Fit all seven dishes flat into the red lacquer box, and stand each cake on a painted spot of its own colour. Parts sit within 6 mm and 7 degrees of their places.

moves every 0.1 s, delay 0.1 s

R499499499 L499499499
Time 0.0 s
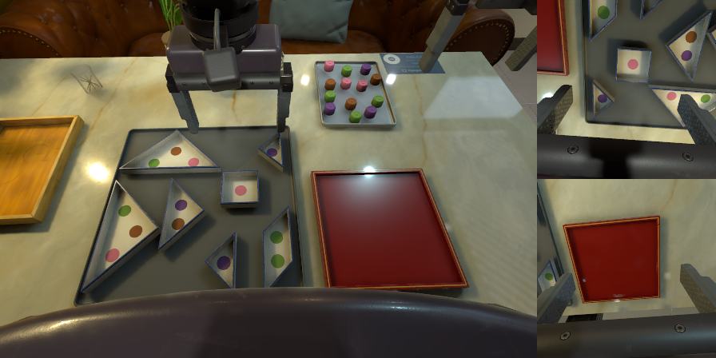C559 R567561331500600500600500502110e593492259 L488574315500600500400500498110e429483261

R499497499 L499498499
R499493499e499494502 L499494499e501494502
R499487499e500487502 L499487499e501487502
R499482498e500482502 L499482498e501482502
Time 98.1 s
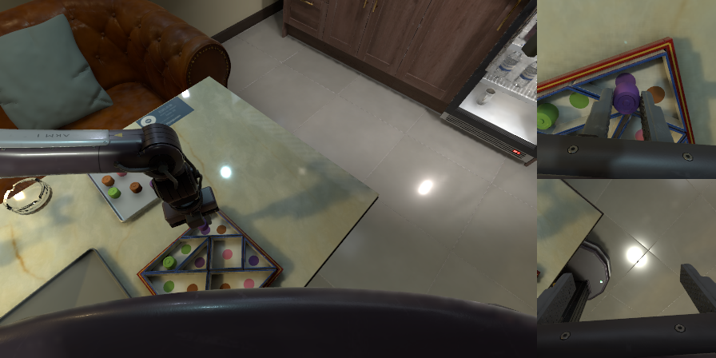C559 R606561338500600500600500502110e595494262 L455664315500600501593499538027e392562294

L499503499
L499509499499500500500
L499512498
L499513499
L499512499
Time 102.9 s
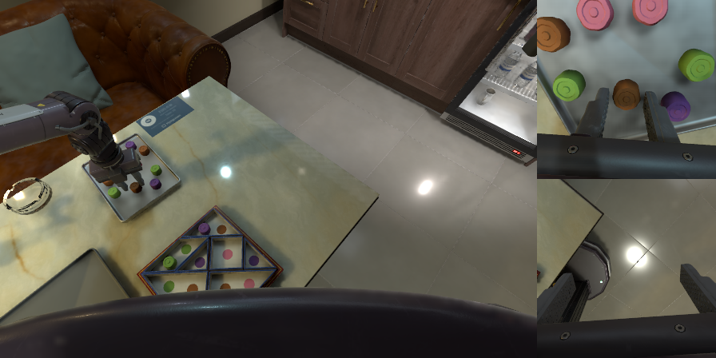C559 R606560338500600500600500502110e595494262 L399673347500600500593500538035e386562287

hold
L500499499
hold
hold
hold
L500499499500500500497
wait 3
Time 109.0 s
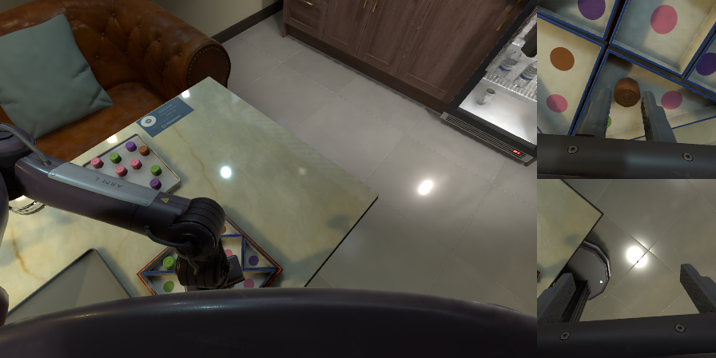C559 R605561338500600500600500502110e595494263 L471667278500600500593500537031e406574301

L473486535
L466493544
L464497548e471479479
L464499549
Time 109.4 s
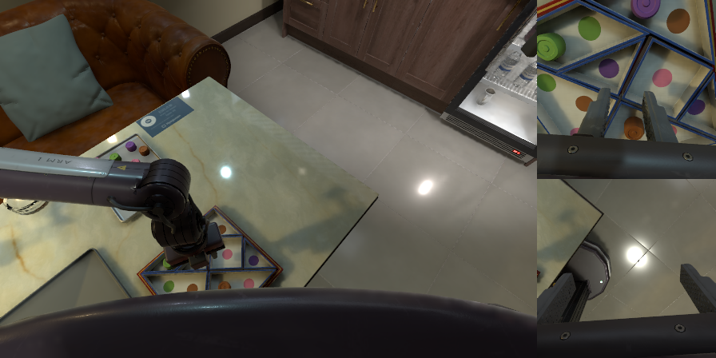C559 R605561338500600500600500502110e595494263 L459662295500600500593500538036e393565294

L464500549
L464500549
L464500549
L463500550
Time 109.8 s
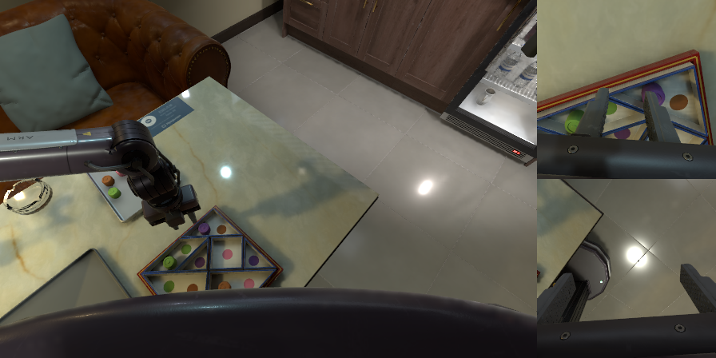C559 R606561338500600500600500502110e595494263 L443662317500600499593500538036e385559287

L463499549
L464499549e507495508
L464500549e513496515
L465500548
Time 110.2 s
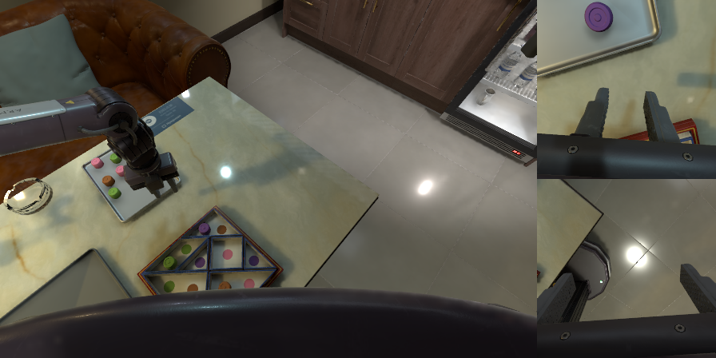C559 R606561338500600500600500502110e595494262 L427663340501600499593500538036e386558288

L468500544
L472501538
L478503529
L484504520501501500500
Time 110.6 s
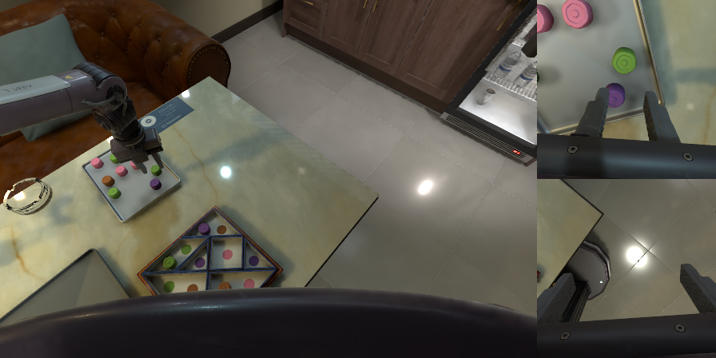C559 R606561338500600500600500502110e595494262 L413663358501600499593500537036e393558295

L492503509
hold
L500499499
hold
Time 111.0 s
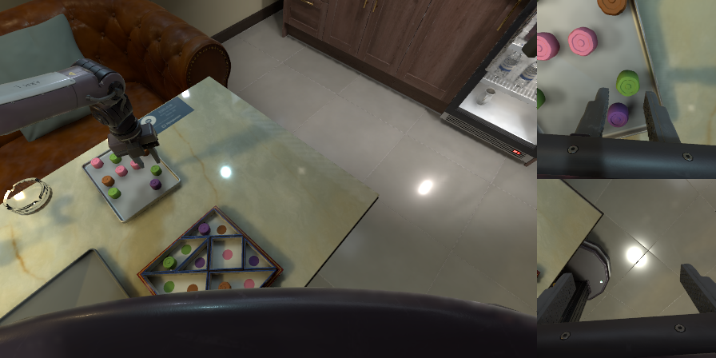C559 R606561338500600500600500502110e595494262 L410665362501600500593499536036e397560298

L500500499
L500507499500500501500
L500514500
L501517500
L501516499501500500494
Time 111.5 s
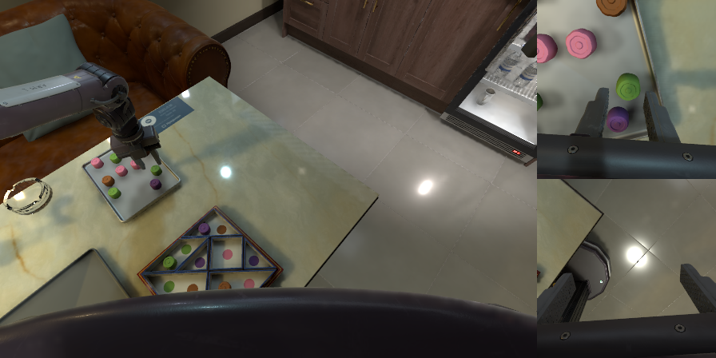C559 R606561338500600500600500502110e595494262 L410668363500600500593500537036e398562299

L500512499
L500509498
hold
hold
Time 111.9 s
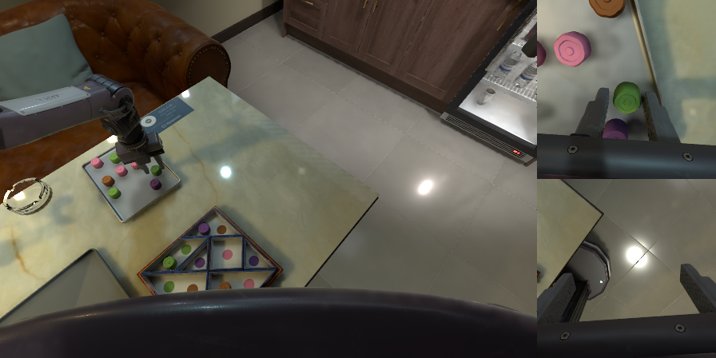C559 R606561338500600500600500502110e595494262 L411674363500600501593500537030e400565299

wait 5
L500499498
hold
hold
L500499499500500500497
hold
hold
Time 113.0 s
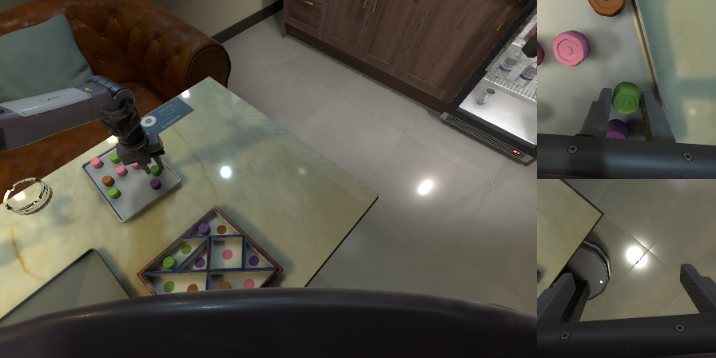C559 R606561338500600500600500502110e595494262 L411674363500600501593500537030e400565299

hold
hold
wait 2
L500490498
L501480496499500500500
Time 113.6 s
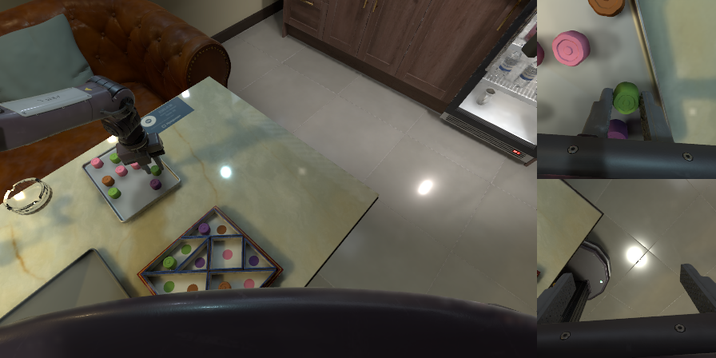C559 R606561338500600500600500502110e595494262 L411674363500600500593500537027e400565299

L505475489
L511475478
L518482465
L524491454e479490481
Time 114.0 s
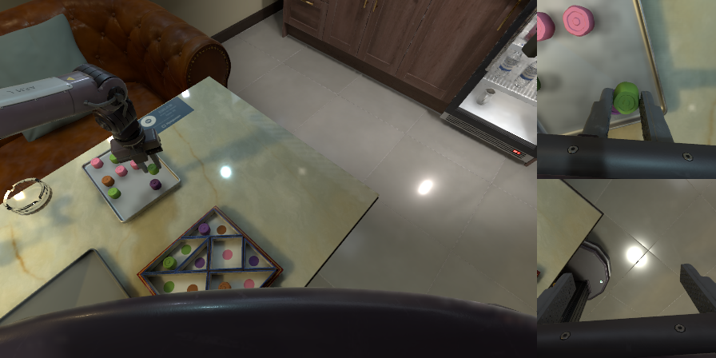C559 R606561338500600500600500502110e595494262 L414663356500600500593500537027e394559295

L527497449500501500500
L528499448
L528500448499501500500
L528499449499502500500
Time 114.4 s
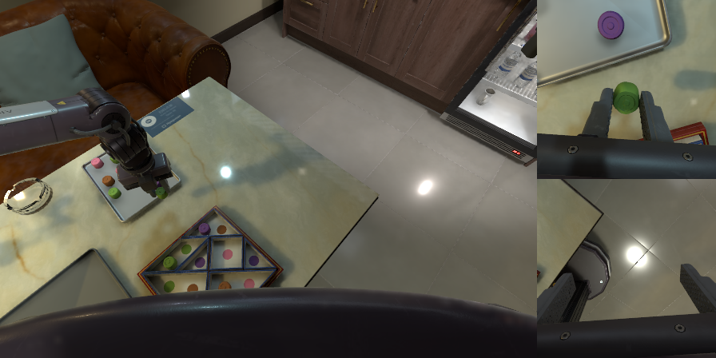C559 R606561338500600500600500502110e595494262 L426662334499600500593501536027e384557286

L528500449500502499500
L527501450
L524502456499501500500e500503501
L520503463e503503505
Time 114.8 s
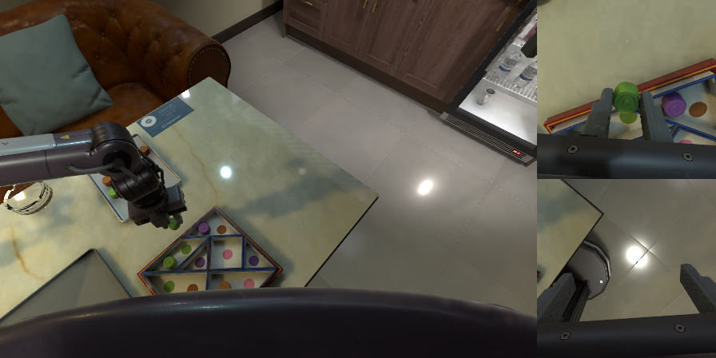C559 R606561338500600500600500502110e595494263 L438663312500600500594500534027e381559281

L515504472500501500500e503504504
L510505480
L505503489
hold
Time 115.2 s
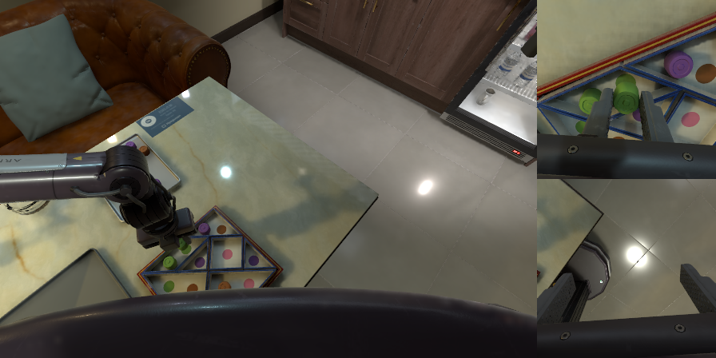C559 R606561338500600500600500502110e595494263 L444665301499600500595500533027e382560282

hold
hold
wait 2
L499500500
hold
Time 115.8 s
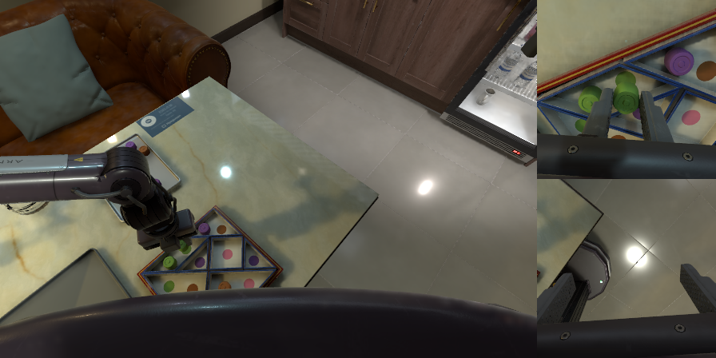C559 R606561338500600500600500502110e595494263 L444665301500600500595500533027e382561283

hold
L500500499
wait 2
L499506499
L499512499
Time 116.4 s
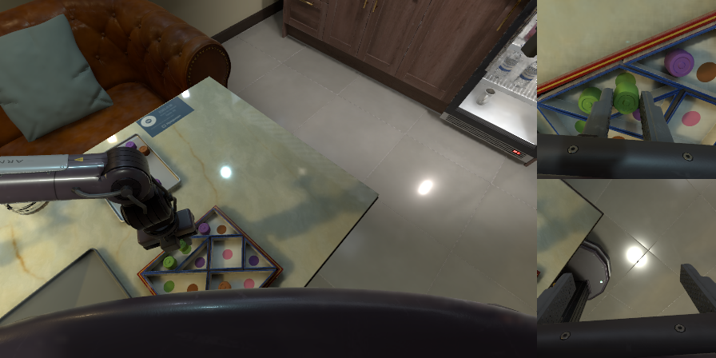C559 R606561338500600500600500502110e595494263 L444665302500600500595500533027e382561283

L499513498
L499512499
L500510499
L500507499500500499503
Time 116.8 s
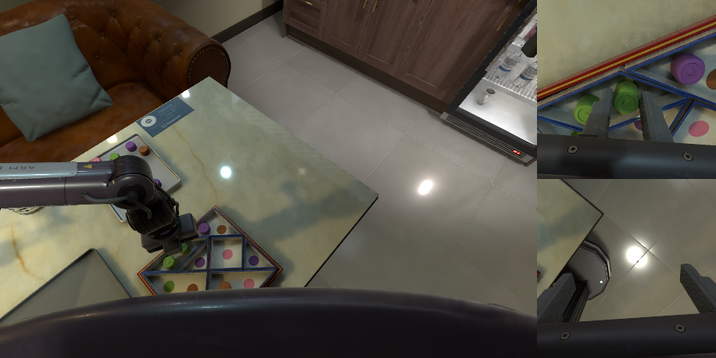C559 R606561338500600500600500502110e595494263 L444671301500600500595501533027e383563283

L500503499
L500501499
hold
hold
hold
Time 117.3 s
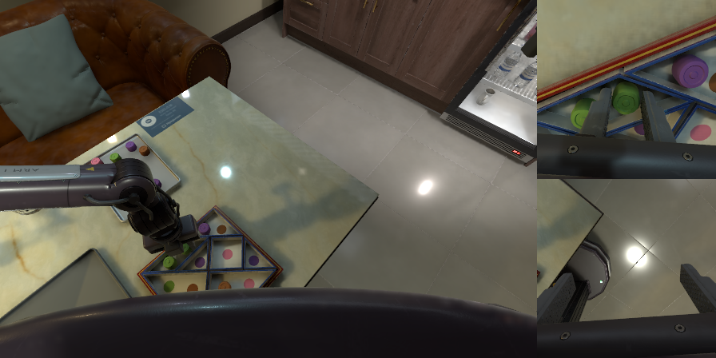C559 R606561338500600500600500502110e595494263 L444673301500600500595500533030e383564283

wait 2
L499492499
L498483500
L490479506500502500500
L480479513500503500505
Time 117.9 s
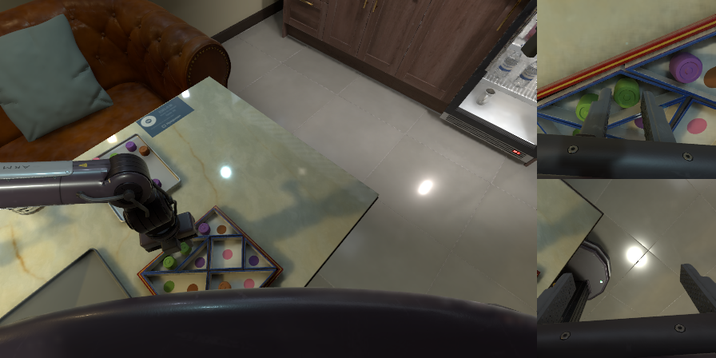C559 R606561338500600500600500502110e595494263 L443668302500600500595500532030e382563282

L467485521500506500500
L457492528500510500500
L453496532500513500500
L452499533500516500500e496493493
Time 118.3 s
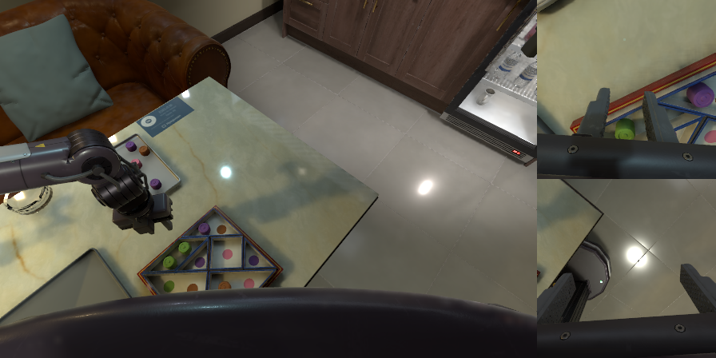C559 R606561338500600500600500502110e595494263 L428662313500600500598500521035e376558274

L452500533500519500500e499491499
L452499533501520500500e501495502
L452499533501520501500
L453500531500518501500
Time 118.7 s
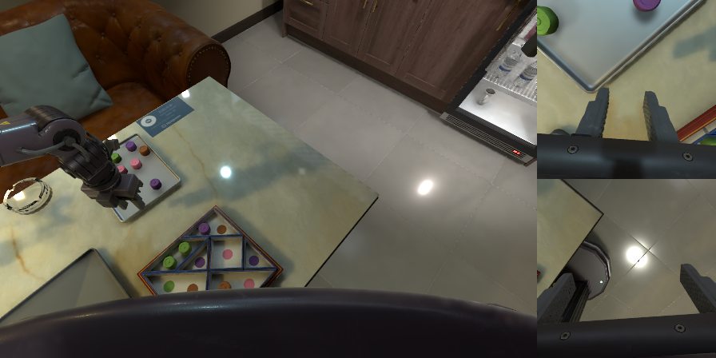C559 R606561338500600500600500502110e595494263 L406662328501600500600499492035e375555272

L457501528500515500500
L463502524501512500500
L472503519501509501500
L481504513501505501500
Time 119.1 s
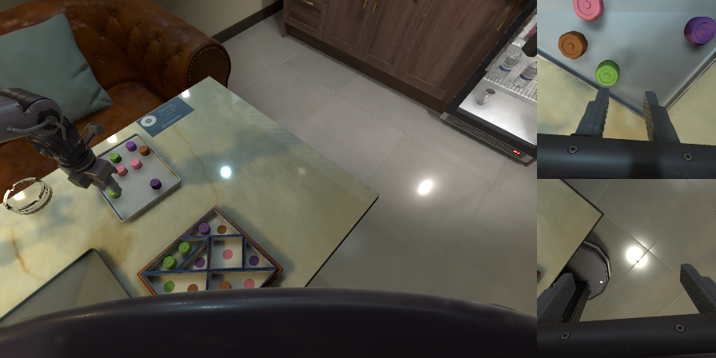C559 R606561338500600500600500502110e595494262 L388663340501600500596499471035e378555276

L490502507500502500500
hold
hold
hold
